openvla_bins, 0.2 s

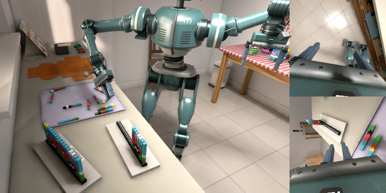R -177 -5 979, 38 90 -22, -68 43 60, 24. L 460 -128 773, -4 86 51, -95 -19 24, 110. Base. Camera 628, 4 -86 -51

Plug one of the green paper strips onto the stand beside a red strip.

112 114 154 155 161 124 56 128 128 128 128 128 128 255 128 128 128
